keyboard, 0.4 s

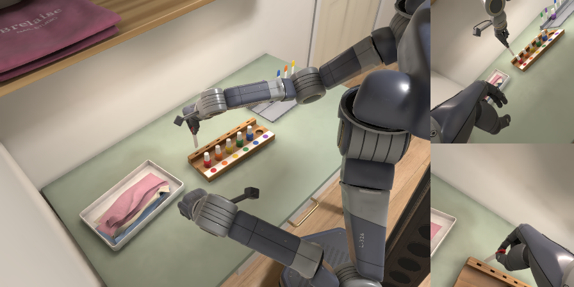R -138 754 835, -5 99 9, -55 -10 83, 0, tips 15 41 124, 16 54 126, 7 46 63, -10 43 56, -22 42 51. L -92 738 474, -4 100 8, 47 9 -88, 21, tips 15 -28 124, 23 -65 125, 6 -65 125, -10 -40 66, -21 -39 59. Base. Camera 895, -6 70 71, 100 8 0

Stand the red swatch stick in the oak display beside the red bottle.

R> a2 f10 s11
